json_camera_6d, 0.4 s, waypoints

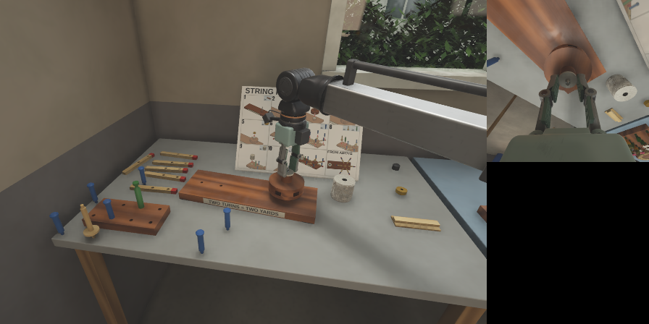R 123 17 731, 0 87 49, 79 -30 54, 32. Base. Camera 494, 0 -87 -49
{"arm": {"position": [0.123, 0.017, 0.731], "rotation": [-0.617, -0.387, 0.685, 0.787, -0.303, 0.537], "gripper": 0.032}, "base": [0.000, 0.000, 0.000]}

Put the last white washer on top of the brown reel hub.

{"arm": {"position": [0.123, 0.019, 0.732], "rotation": [-0.617, -0.387, 0.685, 0.787, -0.303, 0.537], "gripper": 0.045}, "base": [0.000, 0.000, 0.000]}
